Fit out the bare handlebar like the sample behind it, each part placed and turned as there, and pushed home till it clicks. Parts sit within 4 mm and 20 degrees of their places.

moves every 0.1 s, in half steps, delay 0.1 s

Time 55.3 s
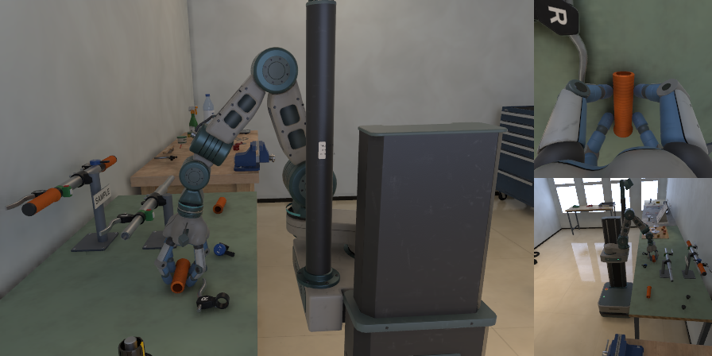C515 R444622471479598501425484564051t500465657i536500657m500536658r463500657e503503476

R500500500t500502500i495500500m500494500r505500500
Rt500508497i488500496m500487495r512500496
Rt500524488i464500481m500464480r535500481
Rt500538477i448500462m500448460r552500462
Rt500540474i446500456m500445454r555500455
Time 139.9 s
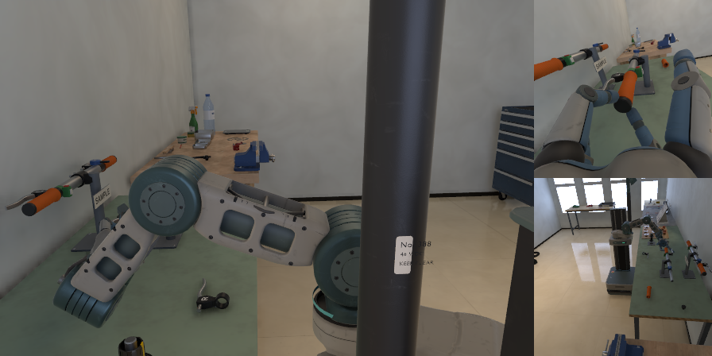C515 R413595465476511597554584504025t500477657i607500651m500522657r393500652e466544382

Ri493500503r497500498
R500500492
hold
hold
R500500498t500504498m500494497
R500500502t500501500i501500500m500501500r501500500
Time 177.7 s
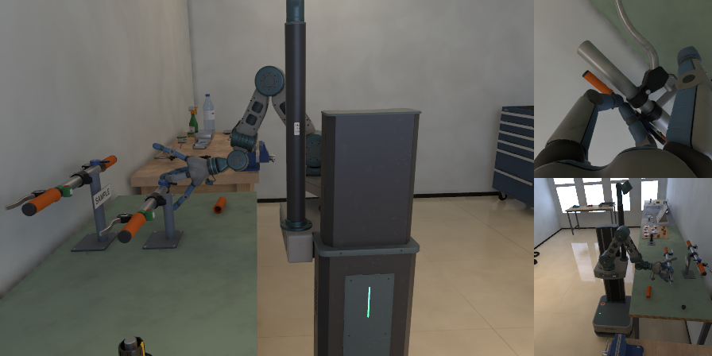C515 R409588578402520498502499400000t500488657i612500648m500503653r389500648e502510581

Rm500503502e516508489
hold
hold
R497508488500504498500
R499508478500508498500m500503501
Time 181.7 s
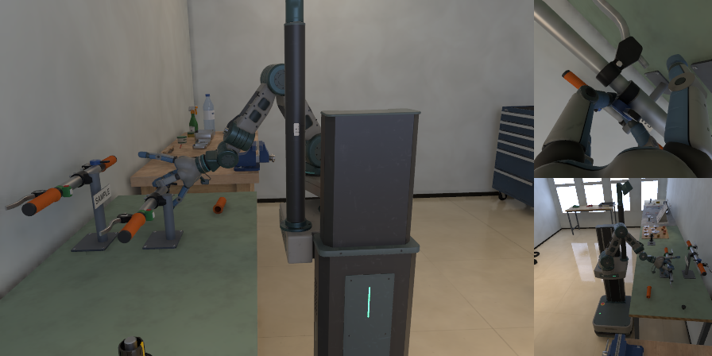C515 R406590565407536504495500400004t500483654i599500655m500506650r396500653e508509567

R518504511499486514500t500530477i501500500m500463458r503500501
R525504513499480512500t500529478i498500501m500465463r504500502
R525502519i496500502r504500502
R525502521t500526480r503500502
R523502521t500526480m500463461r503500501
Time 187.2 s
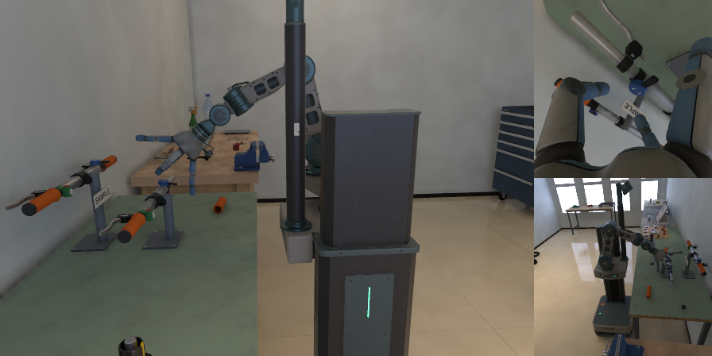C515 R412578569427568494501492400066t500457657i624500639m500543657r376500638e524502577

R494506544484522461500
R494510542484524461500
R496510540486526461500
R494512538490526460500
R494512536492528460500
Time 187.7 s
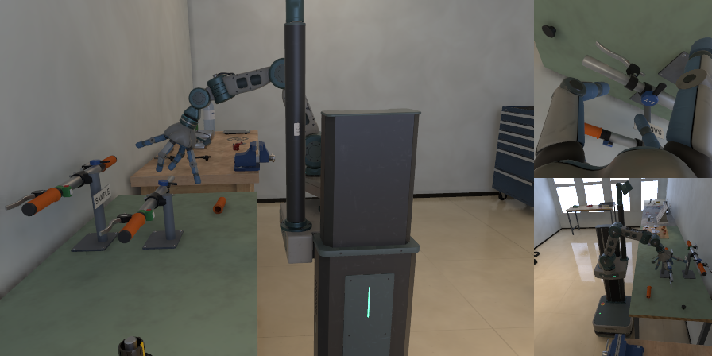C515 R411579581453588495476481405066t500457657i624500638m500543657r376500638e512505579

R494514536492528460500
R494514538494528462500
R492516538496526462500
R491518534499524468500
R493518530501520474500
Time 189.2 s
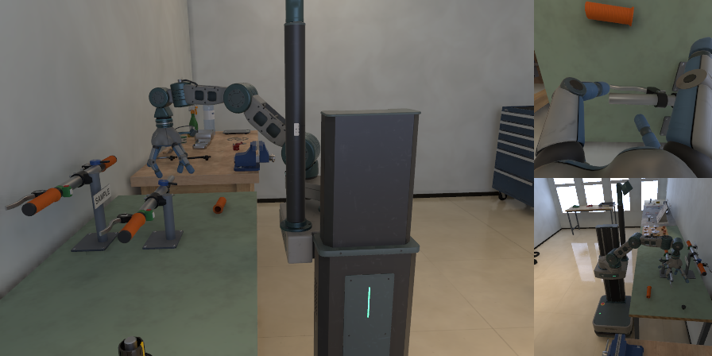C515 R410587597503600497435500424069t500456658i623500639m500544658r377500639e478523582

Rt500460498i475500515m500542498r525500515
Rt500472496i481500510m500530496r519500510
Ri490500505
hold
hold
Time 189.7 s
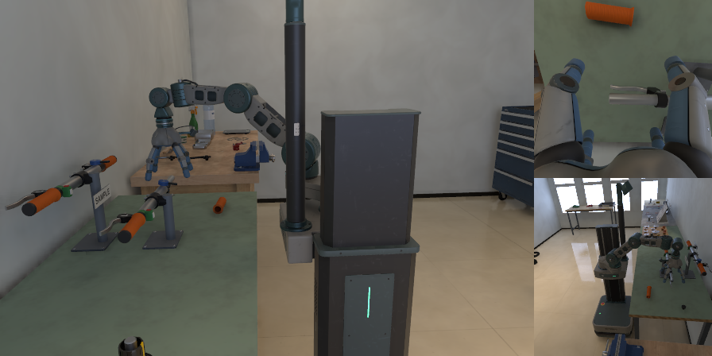C515 R410587597503600497435500424160t500408658i595500657m500592658r405500657e478523582

R500502500t500506500i493500500m500495499r507500500
R500506500t500512500i488500500m500488500r513500500
R502508500500502500500t500512500i488500500r512500500
R502506500t500511500i489500500m500489500r512500500
R500506500t500511500i489500500m500489500r512500500
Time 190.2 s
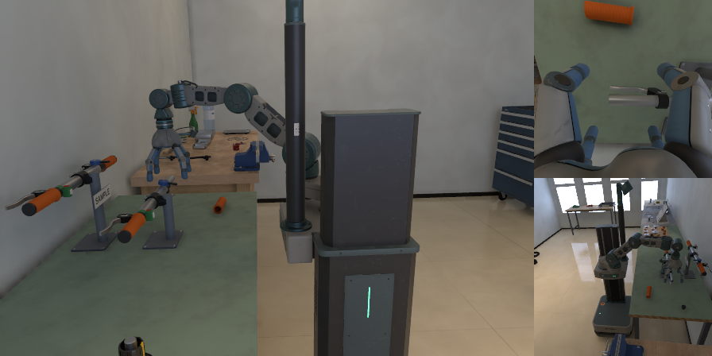C515 R410588597503600497435500424144t500419658i582500658m500582658r419500658e478523582

R500506500t500511500i489500500m500490500r512500500
R502508500500502500500t500511500i489500500m500490500r512500500
R502506500t500511500i489500500m500490500r512500500
R500506500t500511500i489500500m500490500r512500500
R500506500t500511500i489500500m500490500r512500500
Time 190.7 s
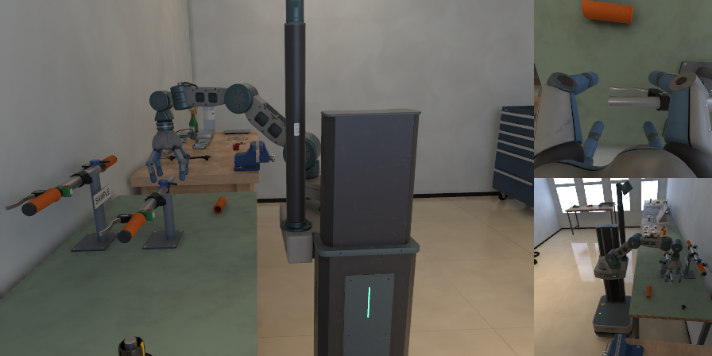C515 R410590597503600497434500425111t500437658i566500658m500567658r436500658e478523582

R500508500500502500500t500511500i489500500m500489500r512500500
R502508500t500512500i488500500m500489500r512500500
R502522500500504500500t500512500i488500500m500489500r512500500
R502536500502504500500t500506500i488500500m500488500r505500500
R500540500502504500500t500505500i494500500m500489500r506500500
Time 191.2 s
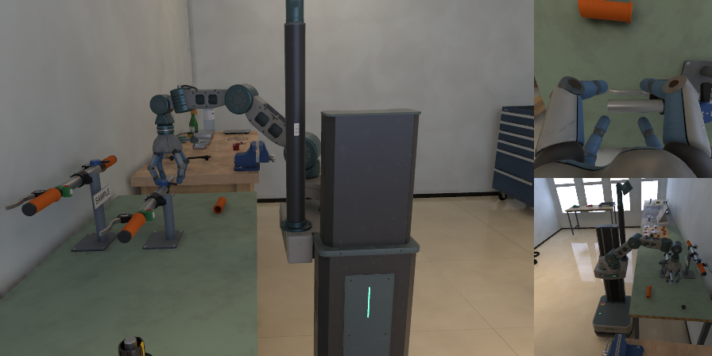C515 R410594597503600497432500426077t500455658i549500658m500551658r454500658e478524583

R500538500i494500500m500494500
R502538502500502500500t500504499i495500499m500496499r505500499
R500538500t500501500i497500500r502500500
R500536498i499500500
R500532500m500499500
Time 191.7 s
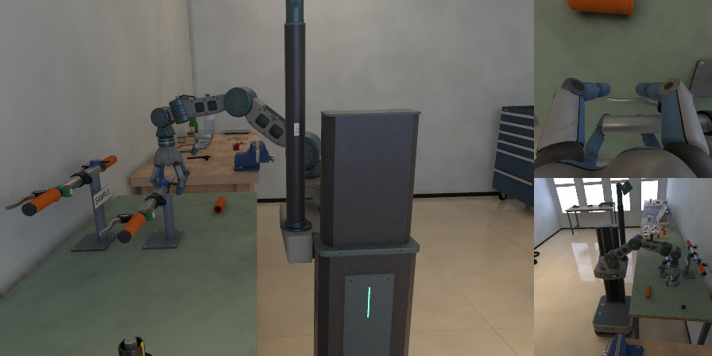C515 R410605597503600498431501428064t500459658i541500658m500542657r459500657e478526583

R502518502
hold
hold
hold
R500500500t500506500i494500500m500495500r505500500
hold
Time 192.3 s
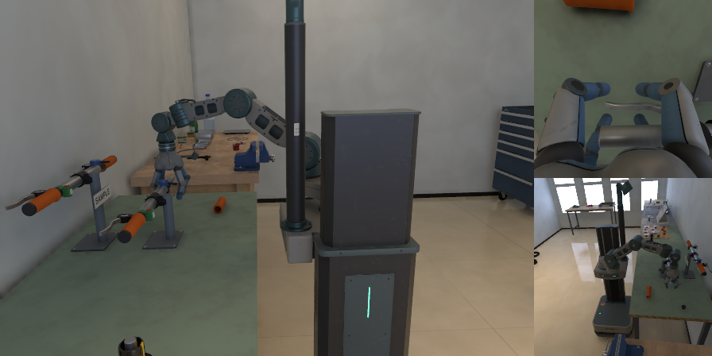C515 R410608597503600498431501428064t500459658i541500658m500542657r459500658e477527583

Rt500506500i494500500m500495500r505500500
Rt500506500i494500500m500495500r505500500
Rt500506500i494500500m500495500r505500500
Rt500506500i494500500m500495500r505500500
Rt500506500i494500500m500495500r505500500
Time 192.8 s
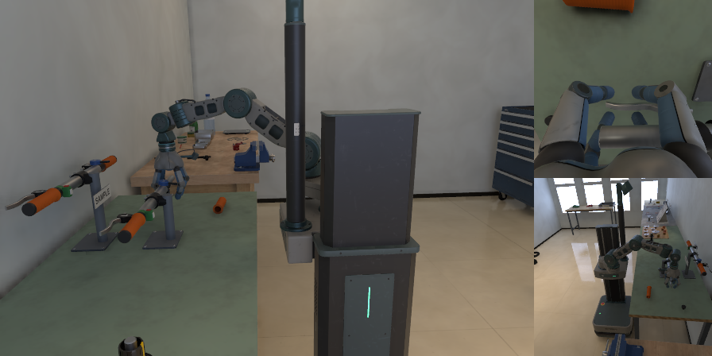C515 R410608597503600498431501428047t500468658i532500658m500534657r466500658e477527583

Rt500506500i494500500m500495500r505500500
Rt500506500i494500500m500495500r505500500
Rt500506500i494500500m500495500r505500500
Rt500506500i494500500m500495500r505500500
Rt500506500i494500500m500495500r505500500
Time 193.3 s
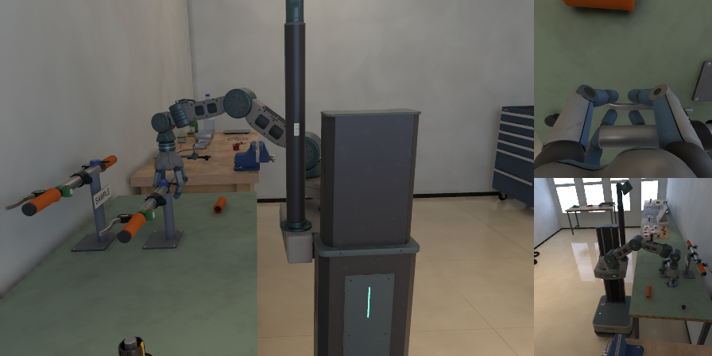C515 R410608597503600498431501428030t500478658i524500658m500527657r473500658e477527583

Rt500506500i494500500m500495500r505500500
Rt500506500i494500500m500495500r505500500
Rt500502499i498500499m500499499r501500499
Rt500517490i476500486m500475487r525500486
Rt500531477i457500464m500456466r545500465
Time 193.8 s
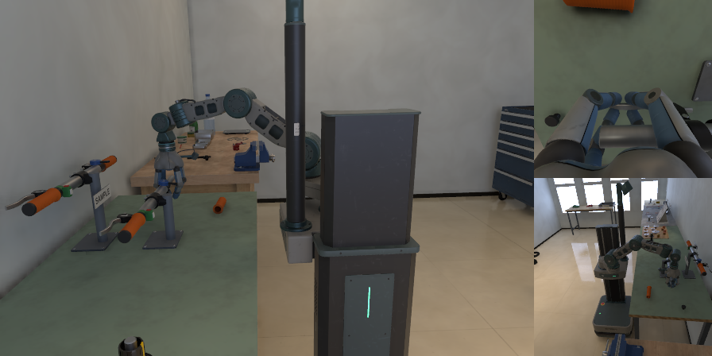C515 R410608597503600498431501428020t500484659i518500658m500523658r477500658e477527583

Rt500539467i449500446m500446447r554500447
Rt500537469i450500448m500448449r552500449
Ri451500449
hold
Rt500535471
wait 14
R498500506498500506500t500534472i452501450m499449448r551501449
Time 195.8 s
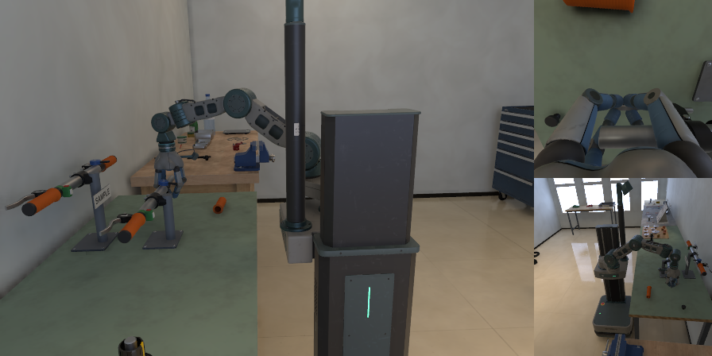C515 R410608597503600498431501428013t500488655i513500656m500520656r481500656e477527583

R497500512499500514500
R497498516499500518500
R497498518499500518500
R495500520499500518500
R495500522499500518500
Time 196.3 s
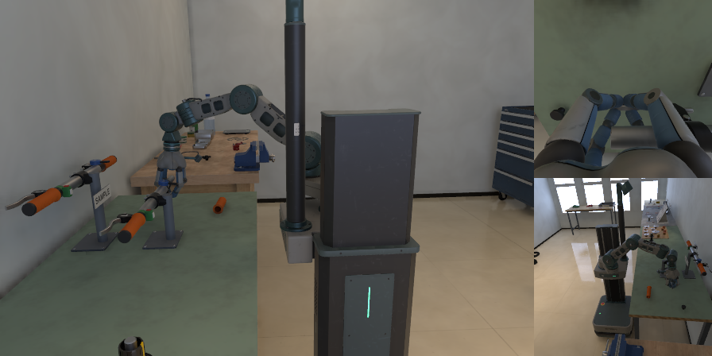C515 R409608600490599498432492427013t500488655i513500656m500520656r481500656e482524586

R495498524499500518500
R495498524499500520500
R493498524499500520500
R495498526499500518500t499534473i452501450m499448448r551501449
R495498524499500518500
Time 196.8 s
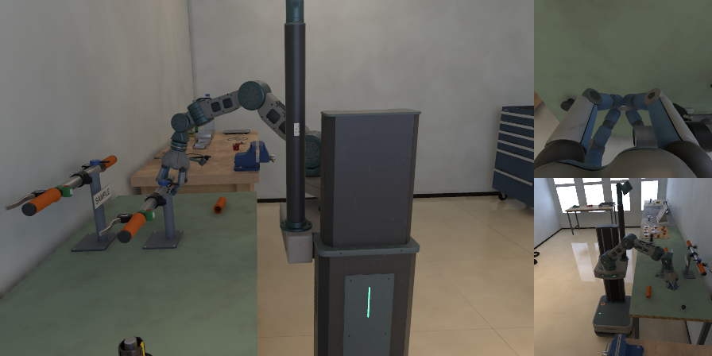C515 R406608607473596498434480428013t500488655i513500656m500520656r481500656e489521590

R493498524499500520500i452501450m499448448r551501449
R493498526499498520500i452501450m499448448r551501449
R495498526499498518500i452501450m499448448r551501449
R495498524499500518500i452501450m499448447r551501448
R495496524499500518500t499534474i452501450m499448447r551501448
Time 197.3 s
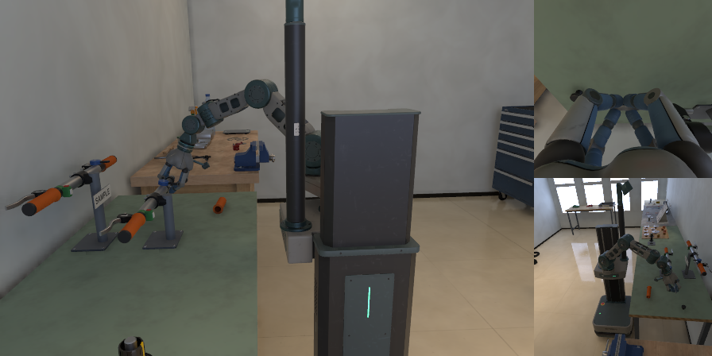C515 R404607613458591497438469428013t500488655i513500656m500520656r481500656e494521595

R495496528499500518500t499534474i452501450m499448447r551501448
R493498534499500518500t499534474i452501450m499448447r551501448
R496498544499498514500t499534474i452501450m499448447r551501448
R496498550499498512500t499533474i452501450m499448447r551501448
R496500552t499533474i452501450m499448447r551501448
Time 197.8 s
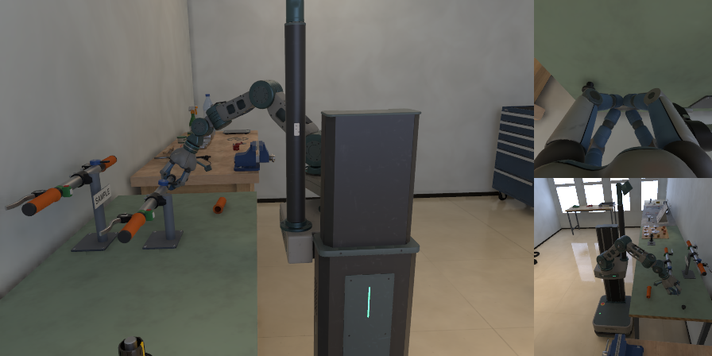C515 R402606622445584497444460428013t500488655i513500656m500520656r481500656e498521600

R500500544t499533474i452501450m499448447r551501448
R499498524t499533474i452501450m499448447r551501448
R498498508t499533474i452501450m499448447r551501448
Rt499533474i452501450m499448446r551501448
Rt499533474i452501450m498448446r551501448
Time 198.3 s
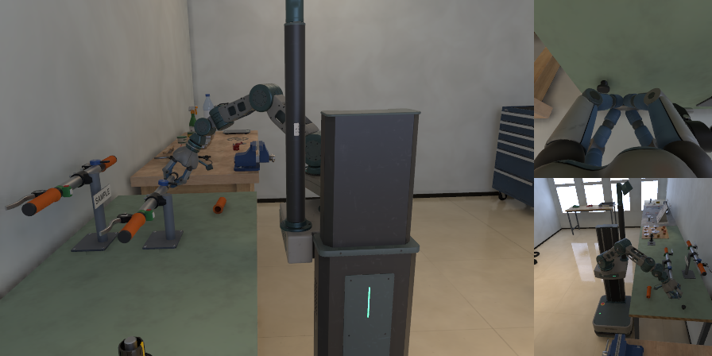C515 R402606629443582496445459428013t500488655i513500656m500520656r481500656e498525605

R504500504500500502500t499533474i452501450m498448446r551501448
R517502513502492504500t499533475i452501451m498448447r551501448
R533504527504484508500t499533475i452501450m498448446r551501448
R545510534507478512500t499533475i452501450m498448446r551501448
R547514534509474514500t499533475i452501450m498448446r551501448
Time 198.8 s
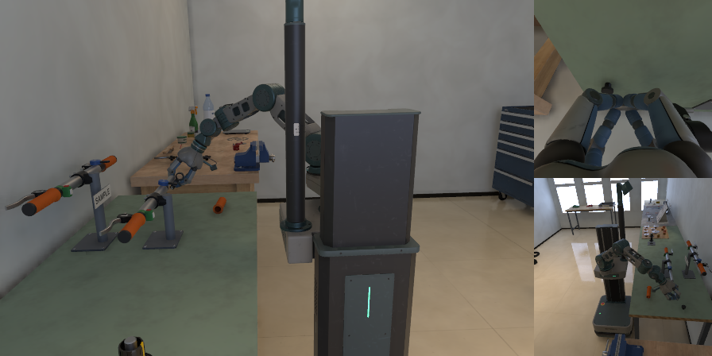C515 R406607633440580494452458423013t500488655i513500656m500520656r481500656e501525607

R547518530509472516500t499533475i452501451m498448446r551501448
R543524528511472516500t499533475i452502451m498448446r551501448
R537532522509476516500t499533475i452502451m498448446r551501448
R527540515507480512500t499533475i452502451m498448446r551501448
R516536509504488508500i452502451m498448446r552501448
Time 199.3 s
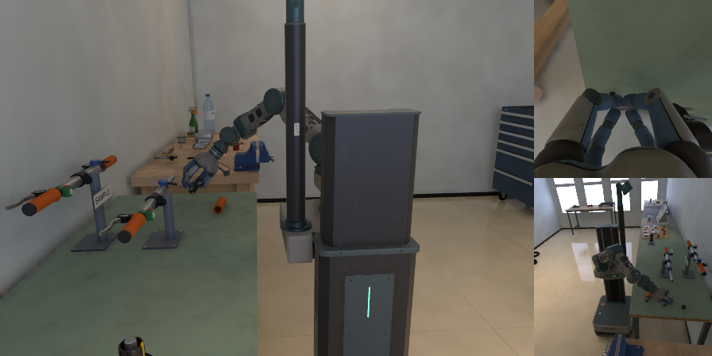C515 R417614640432572486478461411013t500488655i513500656m500520656r481500656e511529617

R506528504i452502451m498448446r552501448
R502524500t499533476i452502451m498448446r552502448
R500522500t499532476i452502451m498448446r552502448
R500514500t499533475i452502450m498448445r552502447
Rt499533475i452502450m498448445r551502447
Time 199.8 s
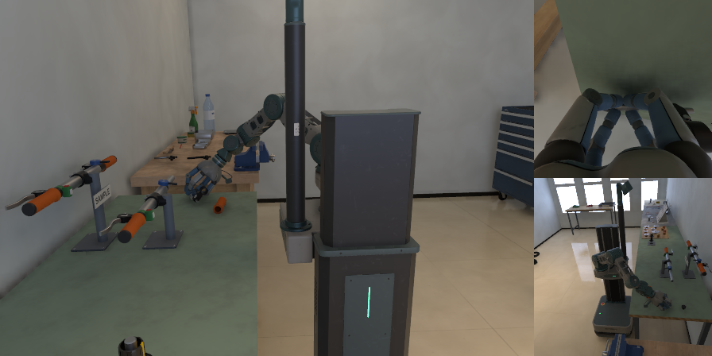C515 R418621640431571484482462409013t500487656i513500656m500519656r481500656e511534621

Rt499533475i452502451m498448445r551502447
Rt499532475i452502451m498448445r551502447
Rt499526483i460502466m498456462r544502464
Rt500509495i484501491m499482490r517501491
R500496500t500499500i501500500m500501500r499500500
Rt500497500i503500500m500503500r497500500
R500494500t500496500i504500500m500504500r496500500
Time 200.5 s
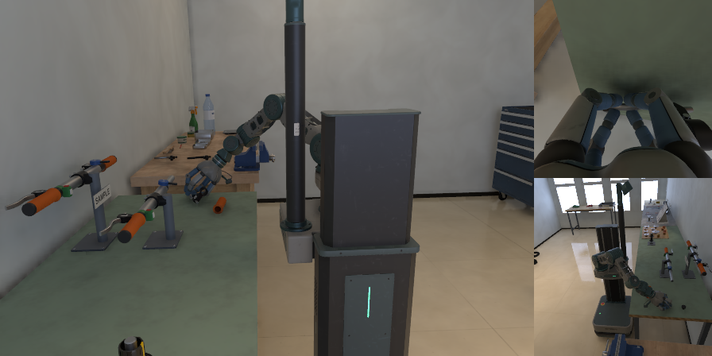C515 R418621640431571484482462409017t500485656i516500657m500522657r478500657e511534621

Rt500483500i516500500m500514500r486500500
R502496500t500480500i518500500m500515500r484500500
R502496500t500487501i513500500m500508500r491500500
R500496500t500497501i506500500m500500501r500500501
R500498500i503500501r503500500
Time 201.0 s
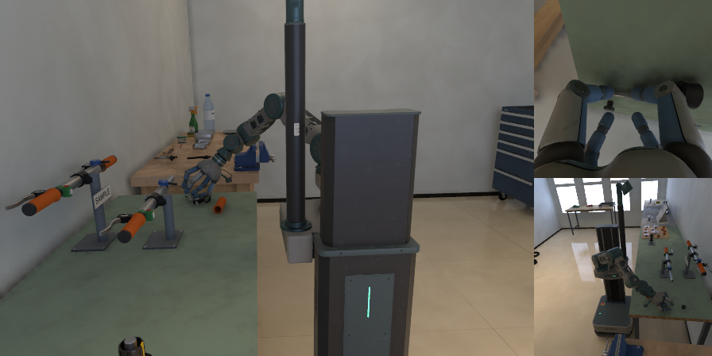C515 R418620640431571484482462409050t500466657i531500656m500535657r464500657e511533621

R500498500i503500501m500498500r503500500
R500496500
Ri502500501
Ri500500501
hold
Ri499500500
hold
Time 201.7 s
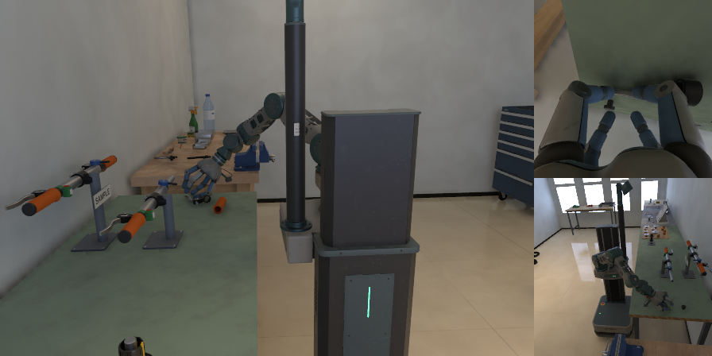C515 R418619640431571484482462409046t500467657i533500658m500533657r467500657e511533621

R502498500
R508486502
R514474503
R520466505
R520464503
R522458505
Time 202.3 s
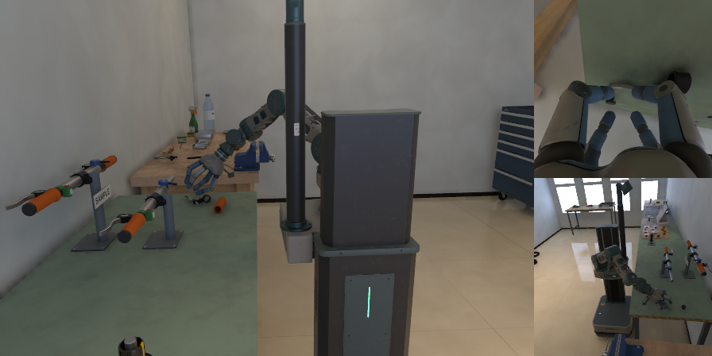C515 R422613641431571485481462409046t500467657i533500658m500533657r467500657e514530620

R524452505
R522454505
R516464503
R510482504
hold
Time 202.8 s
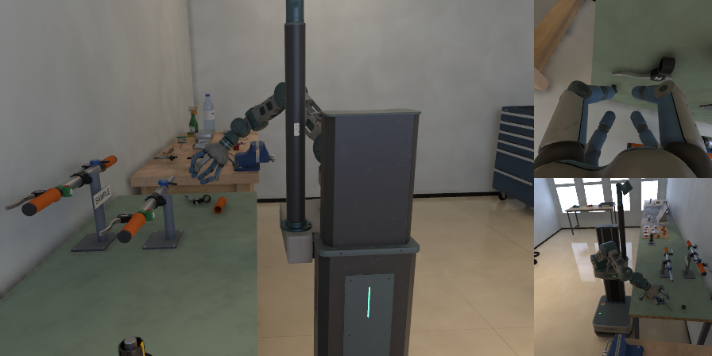C515 R427603642431571485481462409046t500467657i533500658m500533657r467500657e521523618

hold
hold
Rr499500500
R500498500t500491503i512500503m500509503r486500504
Rt500472506i537500505m500528506r460500505
Rt500453503i566500496m500548503r431500494
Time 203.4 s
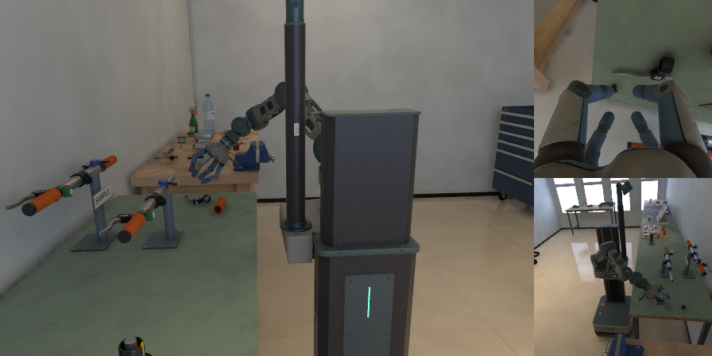C515 R427602643431571484482462409056t500462659i539500659m500537659r460500660e521523618

Rt500453497i570500484m500550497r427500480
Rt500467494i551500481m500536494r446500476
hold
Ri514500490m500507498r488500491
Ri509500493
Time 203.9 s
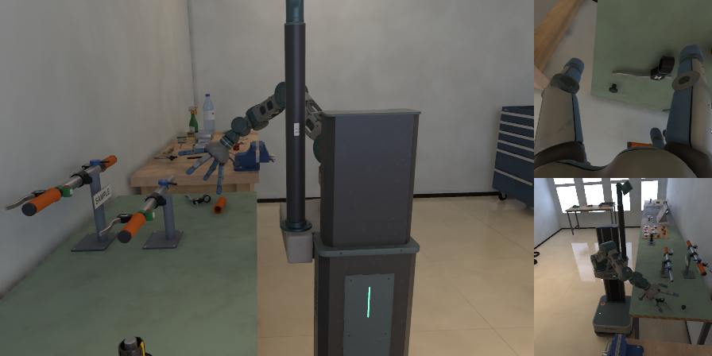C515 R427602643431571484482462409160t500407658i616500645m500592658r379500641e521523618

Rt500506500i507500494m500494500
R500498498504498498500t500512500m500488500
R500494496506496498500t500511500m500489500
R500494494508496496500t500511499m500489499
R500494496508498496500t500511500m500489500
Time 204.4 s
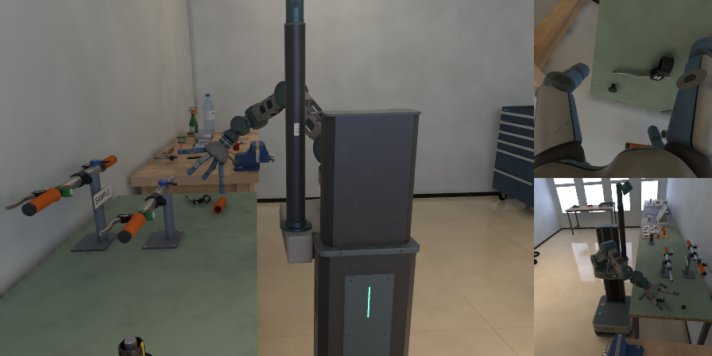C515 R427602642432572485483465408144t500419658i624500638m500582658r376500638e521523617

R500492496508498498500t500511500m500489500
R500494494510496496500t500512500m500488500
R499496484522488489500t500511500m500489500
R499498470533482481500t500511500m500489500
R496504464537476474500t500512500m500489500
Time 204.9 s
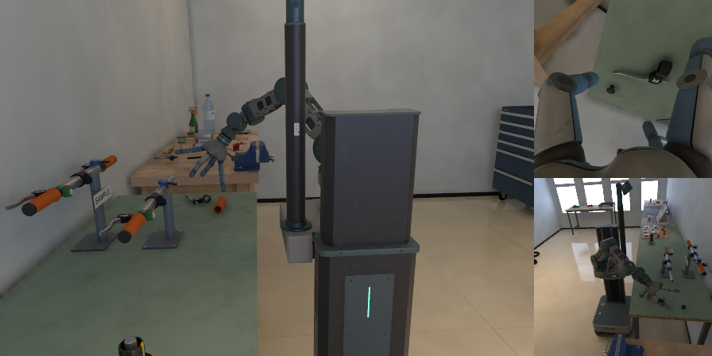C515 R427601640438578491487479403109t500437658i624500638m500565658r376500638e521519613

R497508466535474470500t500512500m500489500
R497514470531470469500t500512500m500488500
R497514470527468467500t500512500m500488500
R497516474520468463500t500511500m500488500
R495518476514466463500t500506500m500489500
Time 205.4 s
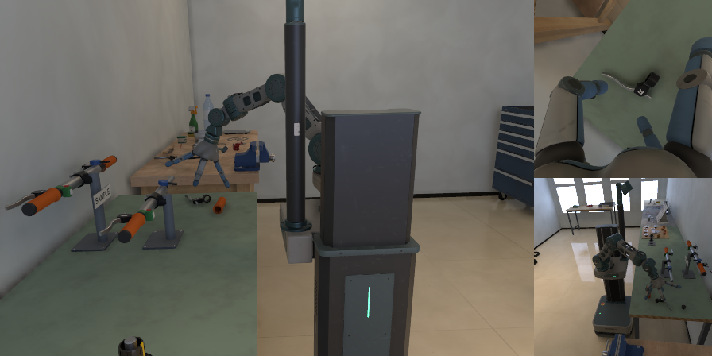C515 R427604631463593502513507401073t500456658i624500638m500548658r376500638e513516602

R495520478508466464500t500503500m500494500
R497522480505470466500t500504499m500495499
R497522482501474470500t500501500m500498500
R497520486499478476500
R500518492497484480500
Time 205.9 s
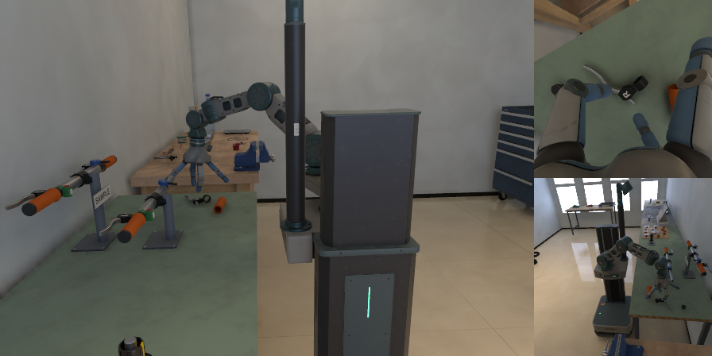C515 R427610626493600500542503409058t500462657i624500638m500539658r376500638e497523599

R500516496497488486500
R498510498500492492500
R500504500
R500500500500500500500
hold
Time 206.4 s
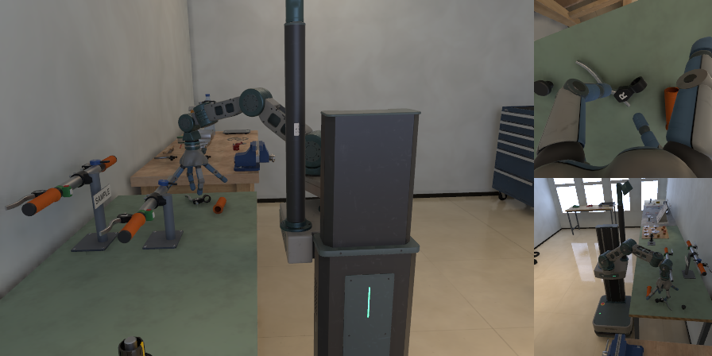C515 R427612625502600498549498413059t500461658i624500638m500539658r376500638e490528599

hold
R502514500t500505500m500494500
R502528500
R502534500t500506500m500494500
R500530500t500506500m500494500
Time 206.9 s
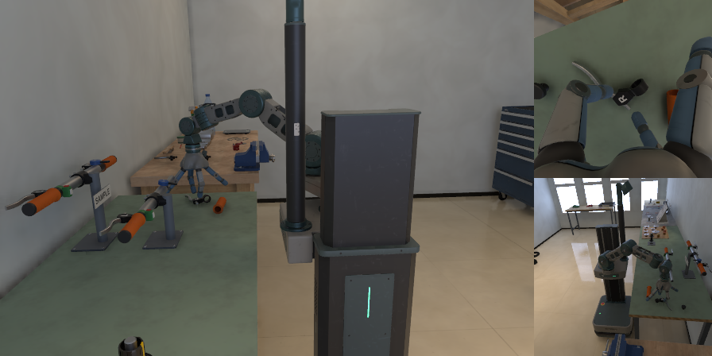C515 R427616625502600498549498413050t500466658i624500638m500534658r376500638e489529599

R502528500t500506500m500494500
R502526500t500506500m500494500
R500516500t500506500m500494500
R500504500t500506500m500494500
Rt500506500m500494500
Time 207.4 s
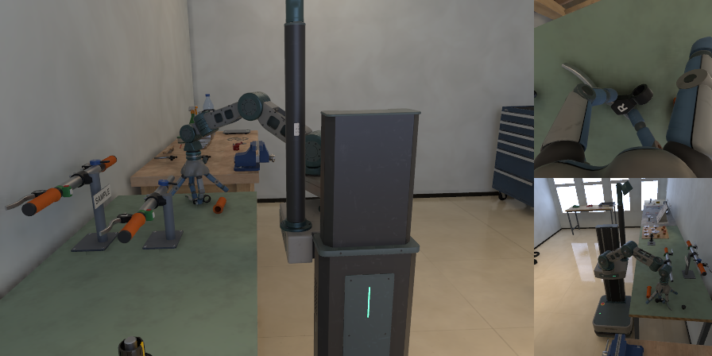C515 R427622625502600498549498413032t500475658i624500638m500526658r376500638e488531600

Rt500506500m500494500
Rt500513493i498500501m500479489r501500501
Rt500526483i495500504m500460472r504500504
Rt500536472i493500506m500448452r507500506
Rt500533477i493500505m500451458r507500506
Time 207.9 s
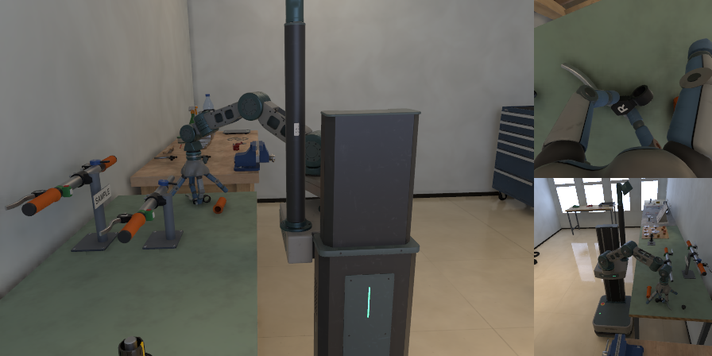C515 R427622625502600498549498413024t500479656i621500641m500522658r378500640e488531600

Rt500527483i493500505m500456466r507500505
Rt500522488i493500505m500463474r507500505
R500496500t500517491i493500505m500470481r507500505
R500480500i493500505r507500505
R500460500502502504500i493500504m500469481r507500505
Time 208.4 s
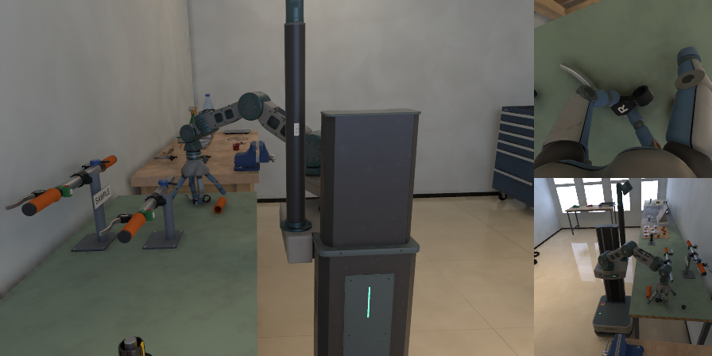C515 R427622625502600498549497413025t500479656i610500648m500523658r389500649e488531600

R500444496505502512500i493500504r507500504
R502436492509504518500t500520489i492500504m500466478r503500502
R501430488511504526500t500524487m500461473
R499426480513506531500t500527483i494500503m500456466r501500500
R499428472514506535500t500531480m500452460r500500499
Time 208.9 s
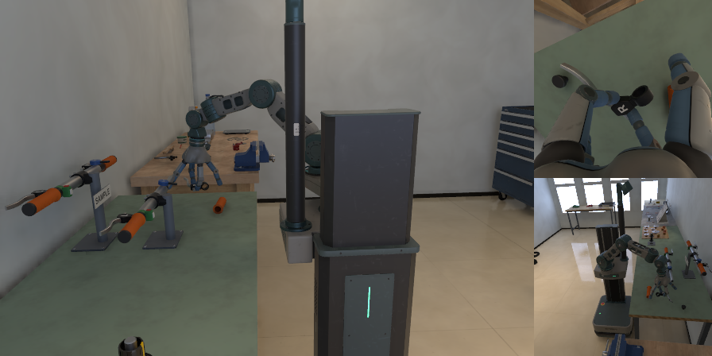C515 R427606624486599506545512412024t500479656i600500654m500522658r395500653e498521596

R496430464512506536500t500534476m500449453r500500499
R494432456510506536500t500537473m500446447r504500502
R492434446508508536500r507500503
R489436434506508536500
R485436425501508534500m500446446
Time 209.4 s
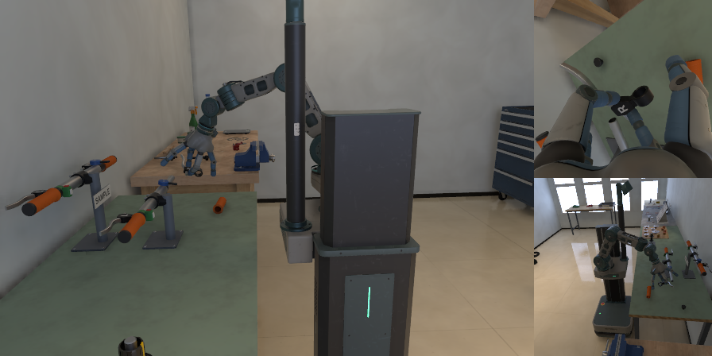C515 R424587612455588517531534411023t500480656i598500656m500522657r401500655e518508587

R482440415495508530500
R480444409491506524500
R478450405485504515500
R476456403480504507500
R474462401476502499500
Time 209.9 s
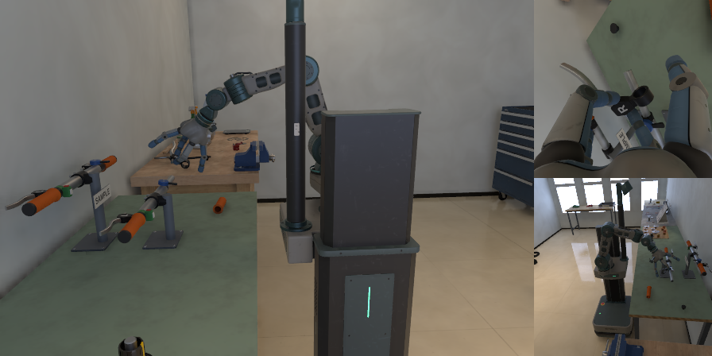C515 R418572589438577515518532407023t500480656i597500656m500522657r403500656e528503580

R476470401474500491500
R476476403471500487500
R476486407473500485500
R481496425479500487500
R486506447486498491500
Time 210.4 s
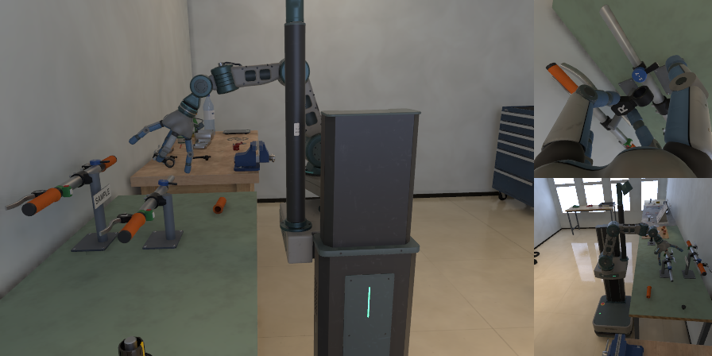C515 R411566563445583496518508402023t500480656i597500656m500522657r403500656e520503575

R493504472492498496500t500536474
hold
hold
hold
R500500500 B501500500
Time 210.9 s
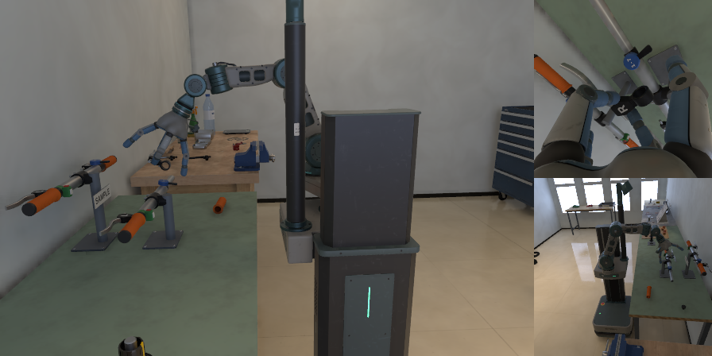C515 R410567557448585492519502402023t500480656i597500656m500522657r403500656e515504574

B507500499
B520500497
B533500495
B544500493
B553500491
